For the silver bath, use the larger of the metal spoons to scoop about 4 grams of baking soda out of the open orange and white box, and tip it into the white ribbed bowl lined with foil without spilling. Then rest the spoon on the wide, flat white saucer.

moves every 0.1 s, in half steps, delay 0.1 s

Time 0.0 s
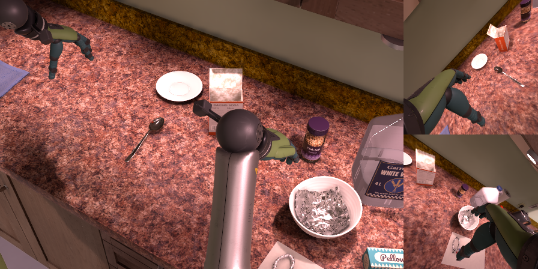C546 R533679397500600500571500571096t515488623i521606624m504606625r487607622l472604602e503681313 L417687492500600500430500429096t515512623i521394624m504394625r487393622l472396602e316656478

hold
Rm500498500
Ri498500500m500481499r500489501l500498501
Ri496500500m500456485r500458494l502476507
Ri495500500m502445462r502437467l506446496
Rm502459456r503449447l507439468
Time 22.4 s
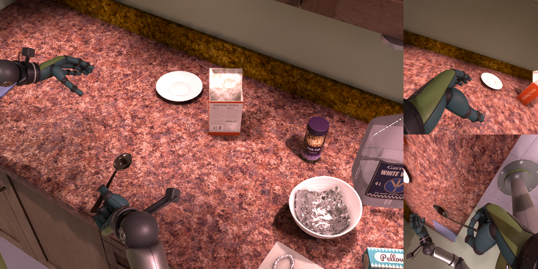C546 R446711408434498575508599509000t518538606i519552608m506545562r490543556l478542551e494719294 L416720517581558492485507401089t515505625i521402625m504401626r487401622l472402606e294705464

hold
R500500500 L501502501
L503504503499498499500
R500500500501500501500 L502506504
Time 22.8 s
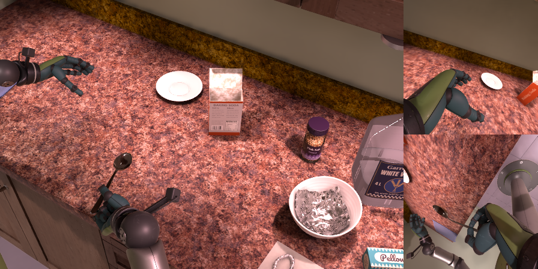C546 R446711408434498575508599509000t518538606i519552608m506545562r490543556l478542551e494719294 L416720517581558492485507401089t515505625i521402625m504401626r487401622l472402606e294705464

L502508504496496499500e504512501
L504510504494496497500e507518501
L507512507496494496500e509520502
L510516507494494497500e513520504
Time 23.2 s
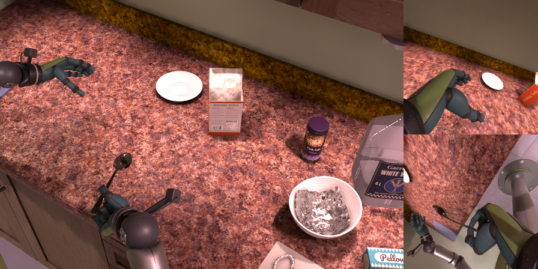C546 R446711408434498575508599510000t518538606i519552608m506545562r490543556l478542551e494719293 L417722518582557492487505401089t515505625i521402625m504401626r487401622l472402606e295707465

L513518506493494496500e514522505
L516518506493494496500e517524505
L520518505493494496500e522528506
L524520503491494495500e525528509
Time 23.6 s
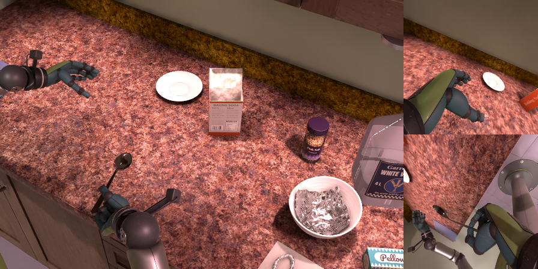C546 R446711408434498575508599510000t518538606i519552608m506545562r490543556l478542551e494719293 L420725519584554493492500400089t515505625i521402625m504401626r487401622l472402606e299712466

L531520501491494495500e527528508
L535520500491494495500e532530512
L541518496491494495500e536528514
L545516495491496495500e539526514
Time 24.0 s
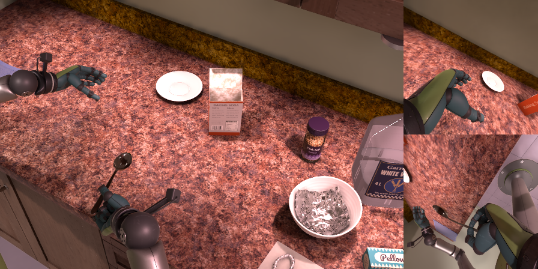C546 R446711408434498575508599510000t518538606i519552608m506545562r490543556l478542551e494719293 L426729520586550494496494400089t515505625i521402625m504401626r487401622l472402606e305718468

L551512494493496493500e545526516
L556510491494496495500e546522517
L559506488496498496500e549518520
L563502484496500496500e552514520
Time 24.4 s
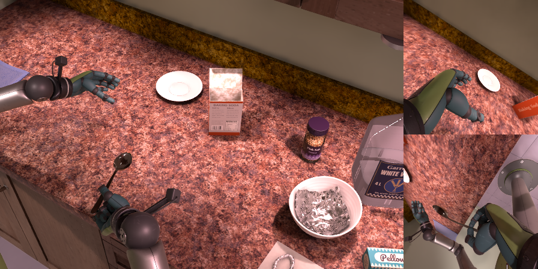C546 R446711408434498575508599510000t518538606i519552608m506545562r490543556l478542551e494719293 L437732518589546494499489401089t515505625i521402625m504401626r487401622l472402606e314723471

L564498482497500495500e554508521
L566494481497498495500e555504523
L567492479498500496500e558500522
L567490477e558494522
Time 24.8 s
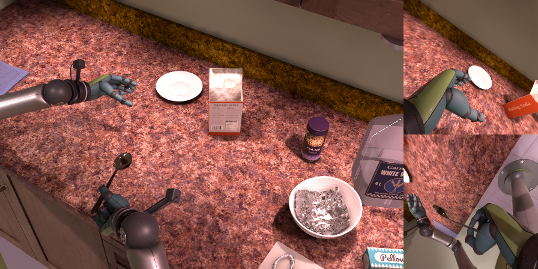C546 R446711408434498575508599510000t518538606i519552608m506545562r490543556l478542551e494719293 L451732515590543494500486401089t515505625i521402625m504401626r487401622l472402606e326726476

L565488475500500497500e555490523
L561484474501500496500e554486521
L557482479503500497500e551482521
L553478480504500498500e548478519
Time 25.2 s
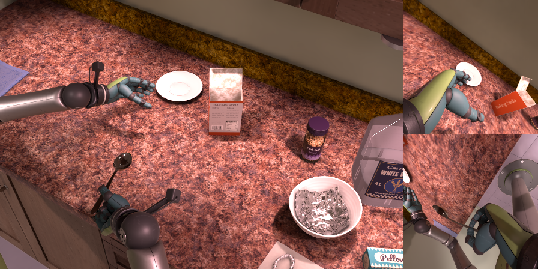C546 R446711408434498575508599510000t518538606i519552608m506545562r490543556l478542551e494719293 L465729509591540493499486401089t515505625i521402625m504401626r487401622l472402606e338724481

L550476480507502498500e546476517
L543476482507500498500e542474516
L540476485507500498500e538474515
L535476488507500498500e535474512
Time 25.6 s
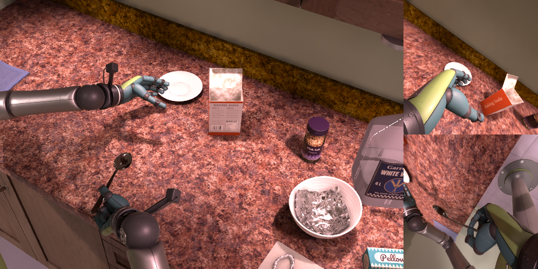C546 R446711408434498575508599510000t518538606i519552608m506545562r490543556l478542551e494719293 L476724505592539495499491400089t515505625i521402625m504401626r487401622l472402606e348719485

L529478489507500498500e530474511
L525480490507500498500e525476509
L522480493507500498500e523480507
L517484496504498498500e519482506
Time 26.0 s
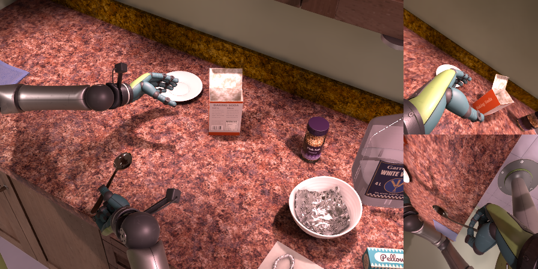C546 R446711408434498575508599510000t518538606i519552608m506545562r490543556l478542551e494719293 L483719503592538497499496400089t515505625i521402625m504401626r487401622l472402606e355713487

L511488497504498498500e514484505
L508490497e510488504
L505492497503500500500e506492503
L504496498
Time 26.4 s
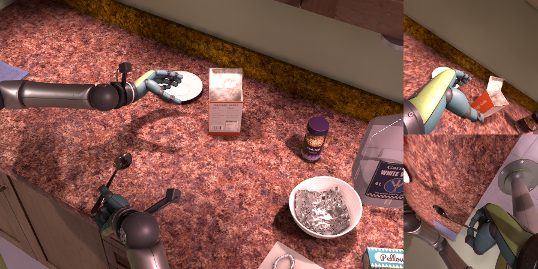C546 R446711408434498575508599510000t518538606i519552608m506545562r490543556l478542551e494719293 L486717503593537499500499400089t515505625i521402625m504401626r487401622l472402606e358710488

hold
Rt500510494i502490493
hold
hold
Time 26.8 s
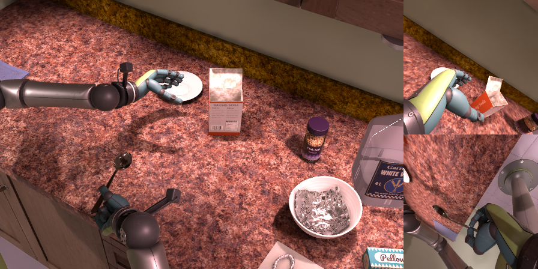C546 R446711408434498575508599510000t518538606i519552608m506545562r490543556l478542551e494719293 L486716502593537500500500400089t515505625i521402625m504401626r487401622l472402606e359710488

L506518500
L514538499
L526558501
L534568501
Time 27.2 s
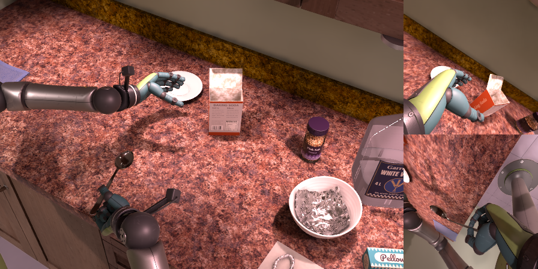C546 R446711408434498575508599510000t518538606i520552608m506545562r490543556l478542551e494719293 L488720502593537500499500400089t515505625i521402625m504401626r487401622l472402606e360712488

L544566499e542530484
L550556499
L544534499500500500500
L533522500
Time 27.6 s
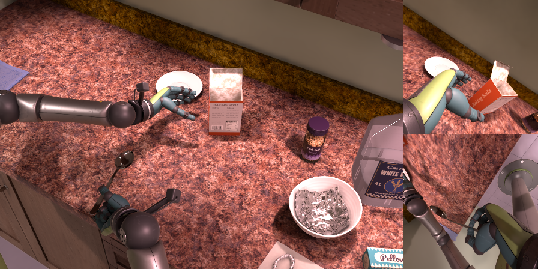C546 R446711408434498575508599510000t518538606i520552608m506545562r490543556l478542551e494719293 L495732502593537499499500400089t515505625i521402625m504401626r487401622l472402606e368718484

L516508501
L506500500
hold
hold
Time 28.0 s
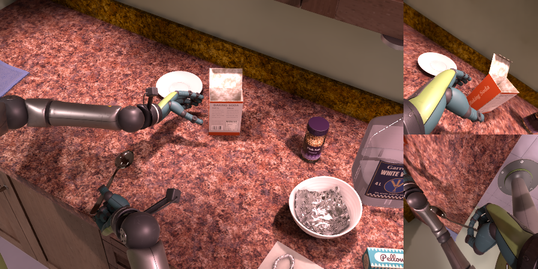C546 R446711408434498575508599510000t518538606i520552608m506545562r490543556l478542551e494719293 L501736502593537499499500400089t515505625i521402625m504401626r487401622l472402606e372720482

L514508505
L530514508
L540510506
L541504502
